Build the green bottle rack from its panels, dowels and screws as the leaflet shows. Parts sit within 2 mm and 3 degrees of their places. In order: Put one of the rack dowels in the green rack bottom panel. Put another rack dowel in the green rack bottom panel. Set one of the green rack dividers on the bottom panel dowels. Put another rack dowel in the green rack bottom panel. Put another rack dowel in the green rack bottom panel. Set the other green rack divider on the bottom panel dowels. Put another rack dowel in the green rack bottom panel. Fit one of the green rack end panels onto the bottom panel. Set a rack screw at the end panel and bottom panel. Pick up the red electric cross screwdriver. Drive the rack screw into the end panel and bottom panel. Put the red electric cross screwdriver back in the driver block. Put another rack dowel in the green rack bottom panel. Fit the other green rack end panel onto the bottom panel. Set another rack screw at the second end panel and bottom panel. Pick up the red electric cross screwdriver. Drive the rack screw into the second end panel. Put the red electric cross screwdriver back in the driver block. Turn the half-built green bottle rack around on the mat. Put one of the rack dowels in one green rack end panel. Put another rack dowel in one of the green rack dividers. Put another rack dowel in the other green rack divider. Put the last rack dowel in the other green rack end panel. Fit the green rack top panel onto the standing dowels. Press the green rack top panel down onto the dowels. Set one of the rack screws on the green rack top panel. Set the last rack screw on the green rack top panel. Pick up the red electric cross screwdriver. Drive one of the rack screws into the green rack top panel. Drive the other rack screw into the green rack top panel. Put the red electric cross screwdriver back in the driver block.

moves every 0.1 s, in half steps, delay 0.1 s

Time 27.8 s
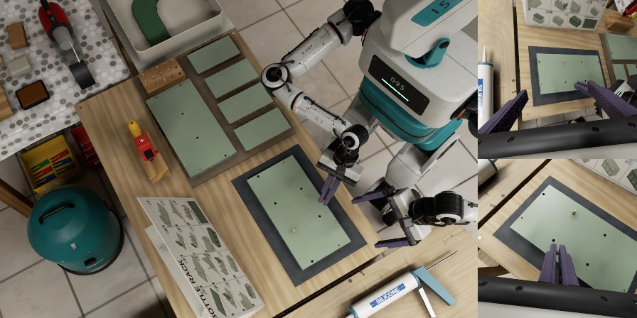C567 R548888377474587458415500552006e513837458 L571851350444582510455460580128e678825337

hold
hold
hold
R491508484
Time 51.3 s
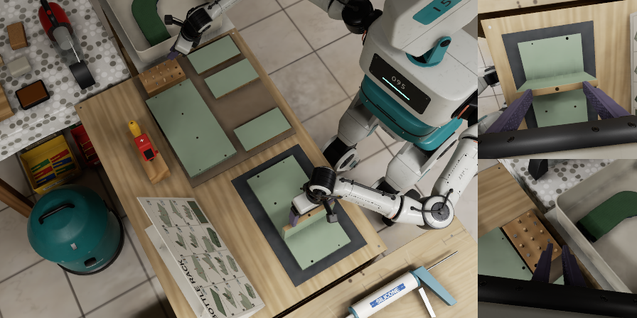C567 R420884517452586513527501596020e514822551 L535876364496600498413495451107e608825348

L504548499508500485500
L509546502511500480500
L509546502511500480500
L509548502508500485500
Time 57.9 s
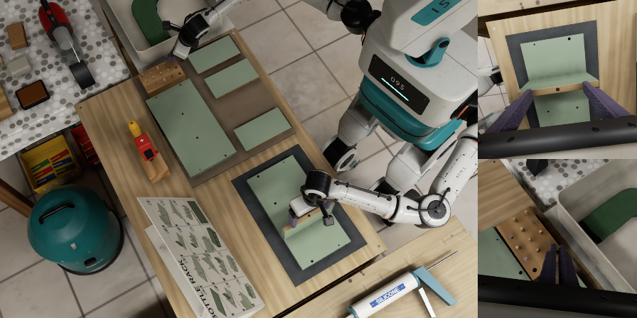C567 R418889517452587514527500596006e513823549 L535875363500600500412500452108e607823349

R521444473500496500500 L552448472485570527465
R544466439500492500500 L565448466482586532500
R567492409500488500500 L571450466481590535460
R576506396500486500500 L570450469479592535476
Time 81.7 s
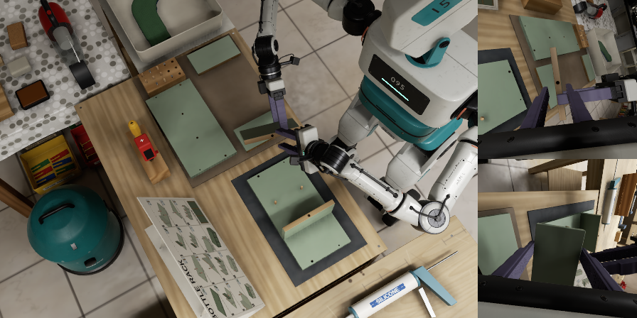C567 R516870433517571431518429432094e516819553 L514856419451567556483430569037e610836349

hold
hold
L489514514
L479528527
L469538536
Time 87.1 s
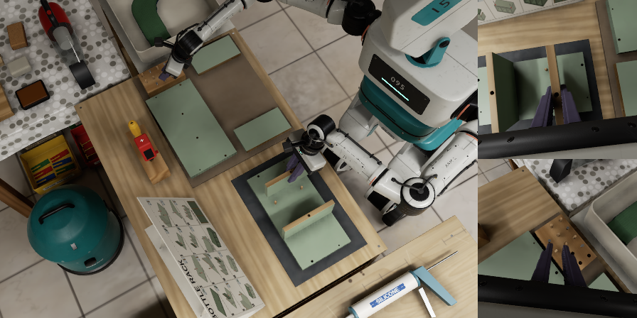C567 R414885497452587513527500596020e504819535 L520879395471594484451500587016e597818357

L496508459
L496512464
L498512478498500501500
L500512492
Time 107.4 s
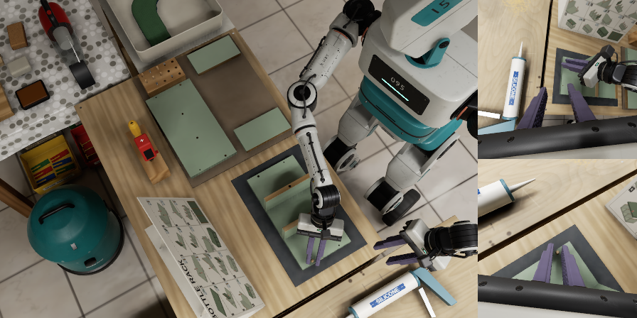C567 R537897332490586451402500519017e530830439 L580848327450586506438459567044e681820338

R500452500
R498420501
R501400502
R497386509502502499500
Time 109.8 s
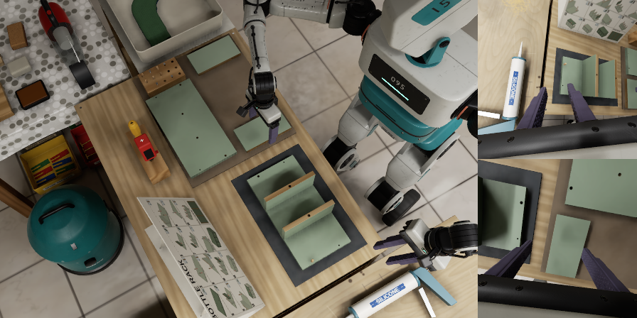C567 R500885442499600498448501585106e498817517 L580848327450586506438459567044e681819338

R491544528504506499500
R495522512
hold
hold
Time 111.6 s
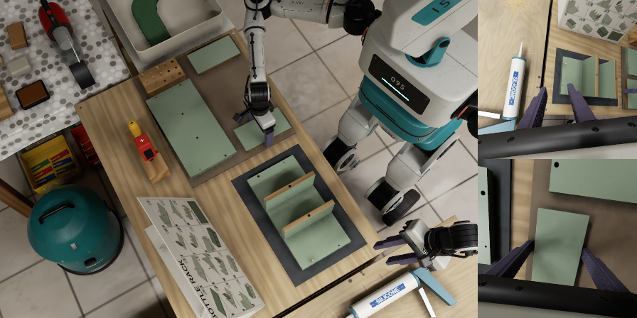C567 R498903447500600500451500587106e500825522 L580848327450586506438459567044e681819338

R500500500
R500500500500500500460
R500500500500500500490
R500500500500500500490
R500500500500500500490
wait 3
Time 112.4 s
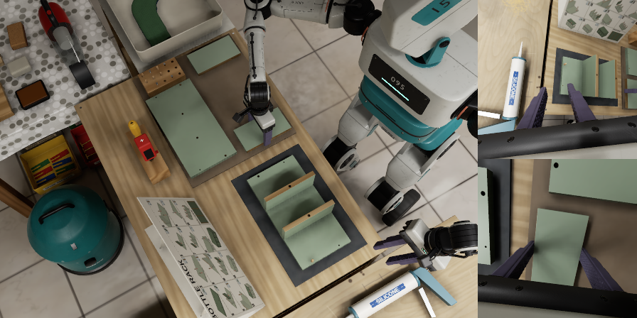C567 R498903448500600500451500587094e500825522 L580848327450586506438459567044e681819338

hold
R500476500 L486502517502502501500
R502452499500506500500 L469504536503504503500
R503442495501534504500e497474497 L449506559504508505500
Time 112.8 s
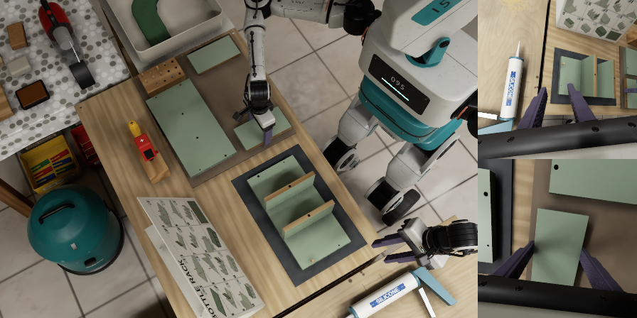C567 R498900448500600500451500587094e500824522 L577848330449586507439458567044e680820338

R504444493502566508500 L434506578507510508500
R508456491505590509500 L424508589509510510500e446508487
R510468491505604509500 L422510594509512510497e442508488
R510476491505612511500 L418510595507512510500
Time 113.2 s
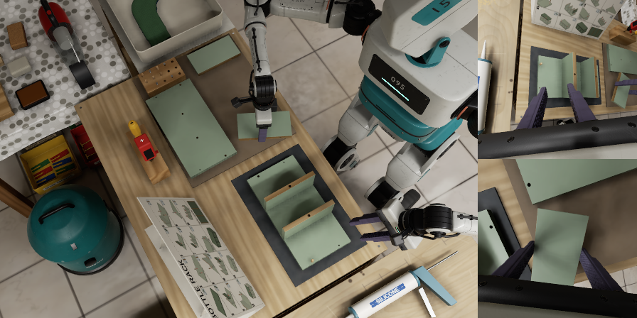C567 R500889446495600504504497600094e499820520 L562850347445582515446452569044e671821335

R510476491505614509500 L418510595507512510500
R514476490502612501500 L420510597509512510496
R515476487498610494500e497492484 L420508597509512510497
R517478487494608487500e499492502 L420508595507512510500
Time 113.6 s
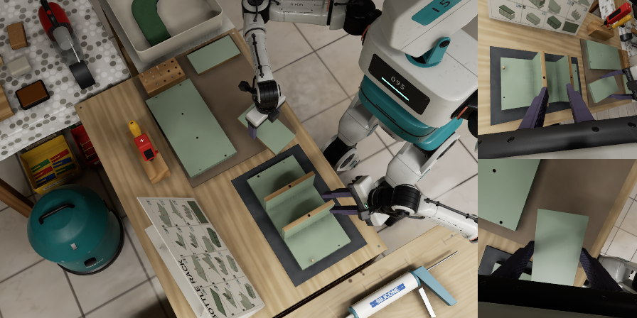C567 R502884444497599511578495563094e497819512 L544852368442577525457444570038e655825333

R518478484490604480500e501498523 L420508595507512510500e414516513
R518478482484598474500e510508541 L420508595507512510500e417512516
R517478478478592469500e512506561 L420506597507512510500
R517478478475586466500 L420508597509512510500
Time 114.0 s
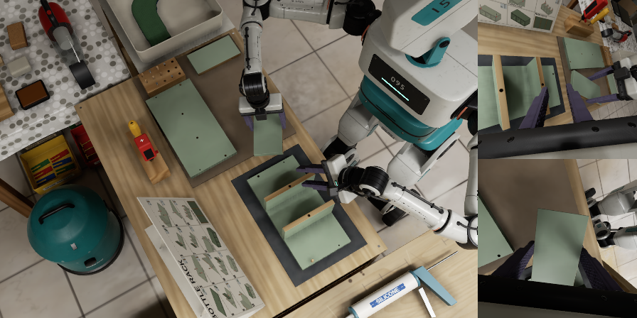C567 R506880440518598496598482491094e498818516 L526854390439571535468437571038e635828336

R514476477471584465500 L419506593509512510497
R512476476471584465500 L424508589507512510500
R508474477471582465500 L432508581507510510497
R506476479471578467500 L451506558505506509500
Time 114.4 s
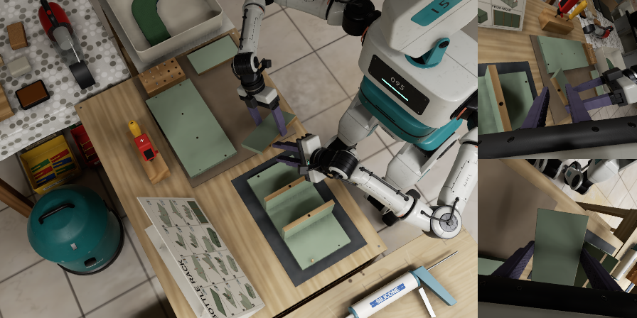C567 R509875435529587460566451443094e504821533 L509856410439565545479431569035e616833344

R503476480474572468500 L467502537504504505500
R502480485480554475500 L484500517
R502488491487536485500
R501494496494518493500
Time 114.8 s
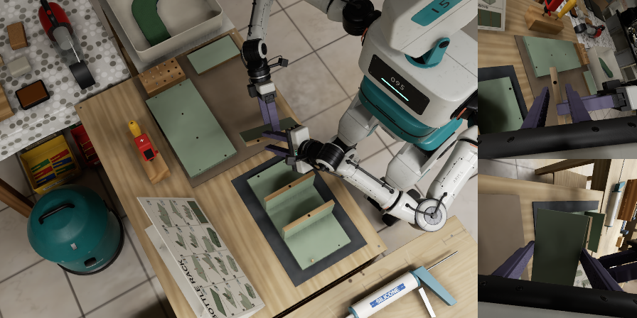C567 R509870431520572434522431431094e513821548 L503856418438562549483429568035e608835350

hold
hold
hold
L486512510498500501500
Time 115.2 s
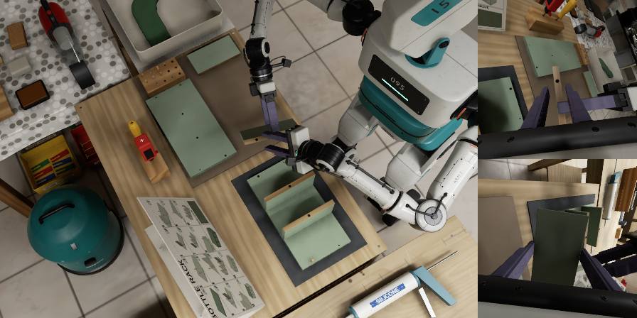C567 R509870431517571432518429431094e514820550 L503856417438562549483429568035e609835350

L471526521
L461536530
L460538533
L467534529499500502500e473506529
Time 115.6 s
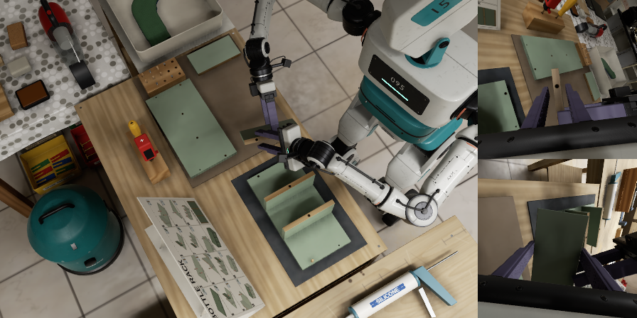C567 R509870431517571432518430431094e514820550 L497862422438562548483429569035e604837354

L475524520
L486512510
hold
hold
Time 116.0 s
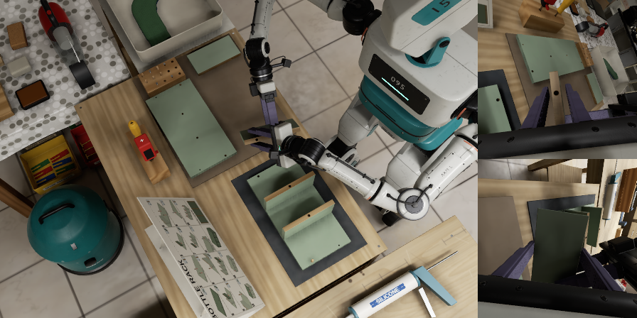C567 R509870431518571432518430431094e514820550 L492867426438562548484430569035e600838359

L500500500500500500465
hold
L500500500
hold
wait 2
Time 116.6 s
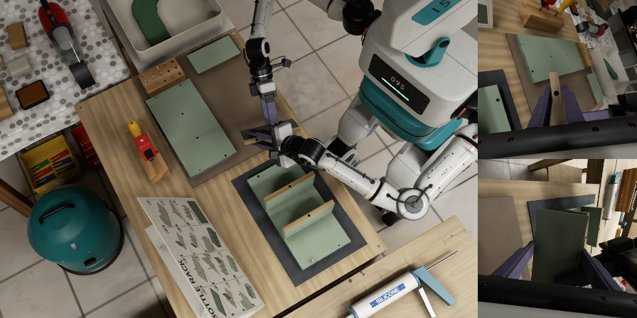C567 R510870431518571432518430431094e514820550 L492867426438562548483430569016e600838359

hold
hold
R500500500499500498516
hold
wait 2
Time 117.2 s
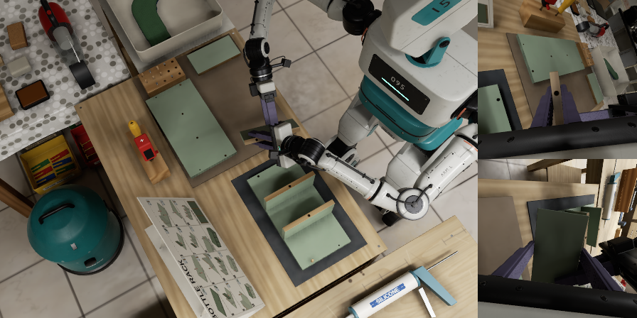C567 R510870431518571431518429432094e514820550 L492867426438562548483430569016e599838359

hold
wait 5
R502502499
hold
hold
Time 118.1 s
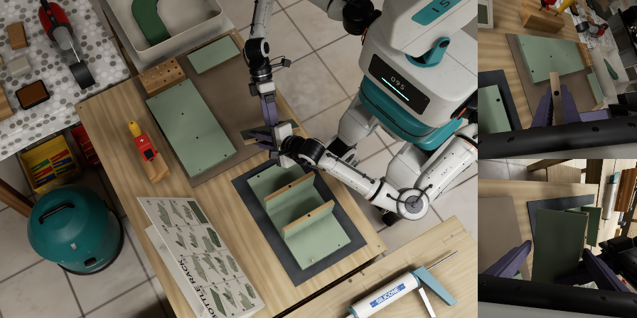C567 R510870431518571431517429432110e514820550 L492867426438562548484430569016e600838359

hold
R497482518
R488468537501496504500
R466472560508478512500
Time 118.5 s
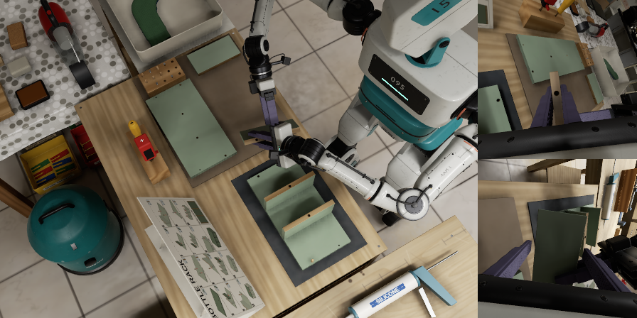C567 R509867433518571432518429432110e515819551 L492867426438562548484430569016e600838359

R443484575516454520490 L501496498
R425504579523432527500 L509486481497498497500
R416524577526418532470 L519472459490496495500
R412532576529414535500e447502426 L535458429483494492500
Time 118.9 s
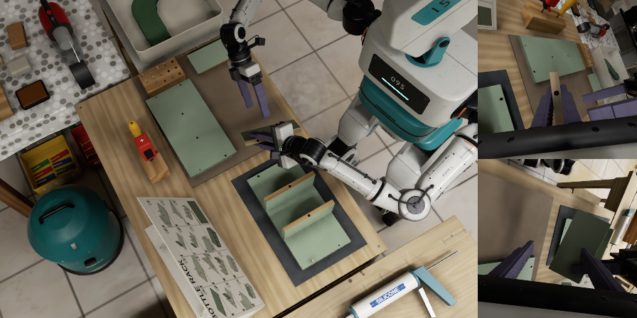C567 R496866449528582450555444438089e514819550 L493865423438564546482431570016e600837358

R408532577530414537481e453496426 L549454404478492490500
R404532577530414537500e461494432 L559460389473490487500
R400532578532414536480e470494442 L564468379471490486500
R397530576530414537500e481494458 L565476374469490486500
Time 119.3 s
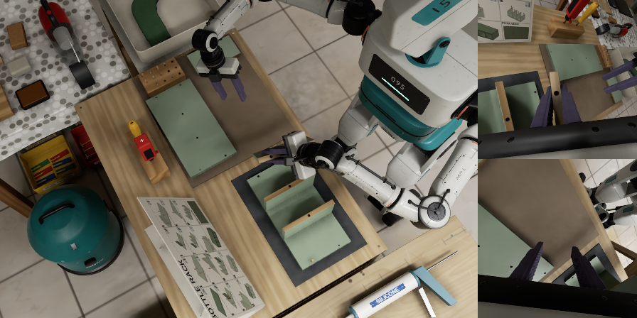C567 R475873466525596487594473480050e504819535 L504856402440575529472447580016e607826349

R395528575530414537480e491496476 L566480372469490486500
R393526574530414539500e498498492 L566484372469488486500
R389524570530414539500e505502511 L566486372469488486500
R389524570530412539500e512506528 L568492371468488484500
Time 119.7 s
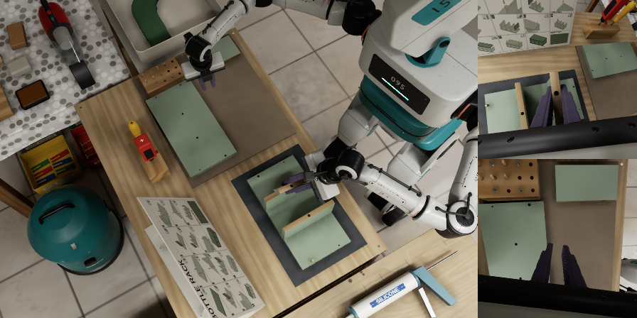C567 R453879482497599516592497539020e502818529 L519852374446584506462470587016e619816341

R390522566528414538500e519506542 L567502374468488484500
R395520560527416536500e526506551 L561534384471490488500
R403518554525422534500 L551568399476492488500
R426512539521440527500 L534596433483494492500
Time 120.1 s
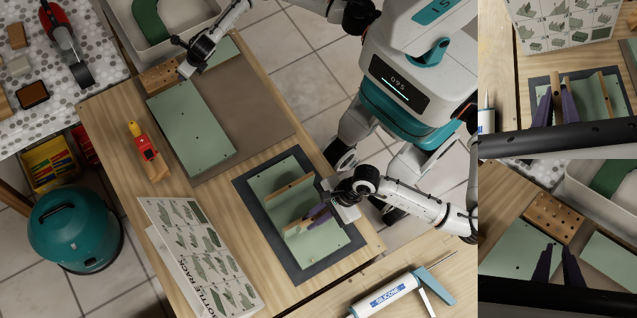C567 R430883496459589521550503586020e505819537 L533856348455588482453494588016e631813337

R449508526514460519500 L516606470493496496500
R474504512507478510500 L506590492498498499500
L502560499
L501528502
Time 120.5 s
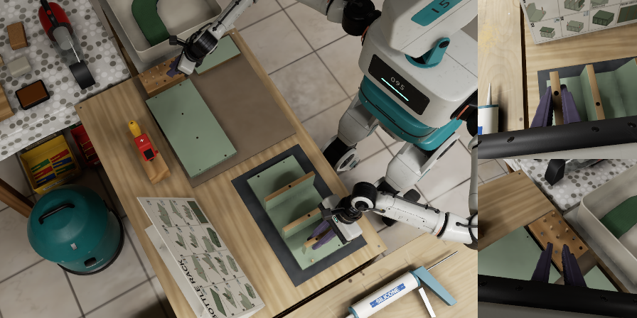C567 R421885500445582516526500596020e509820544 L536877341458587476451500587016e636821335

hold
hold
hold
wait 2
L499502482
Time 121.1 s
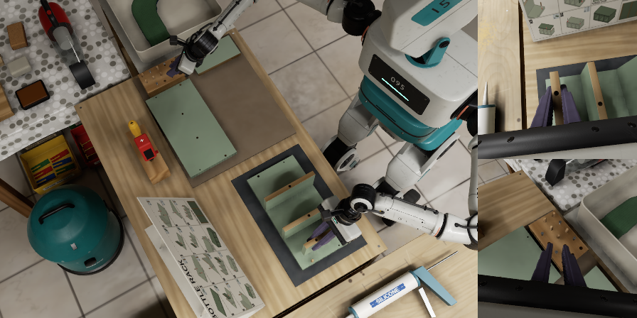C567 R421885500444582515526500596020e509820544 L536879341458587476451500587016e636823335

L496504464
L496508457
L497510463
L498512480e500498500
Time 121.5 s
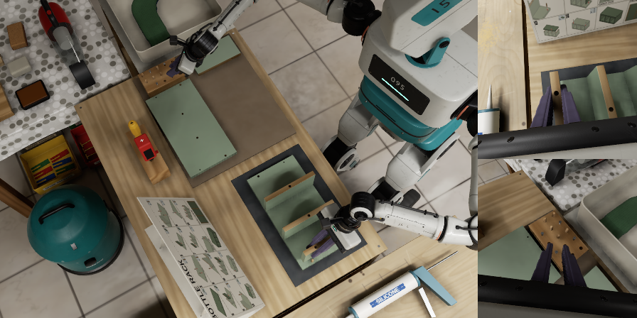C567 R421885500444582516526500596020e509820544 L535880335458588476451500587016e637824335

L498512494
L500514500499500498500
L500518500
L498520499
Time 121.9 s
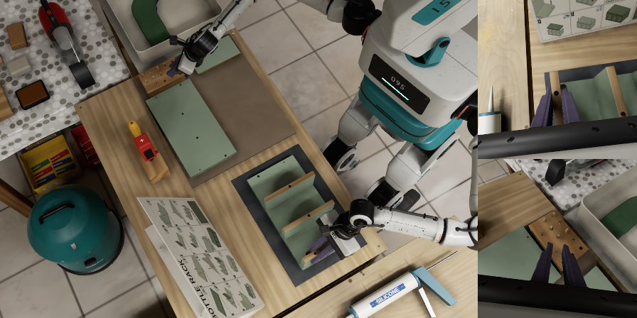C567 R421885500444582515526500596020e509820544 L535883332458588476451500587016e637824335

L498522499502500499500
L498520499
hold
R498502499 L498518499
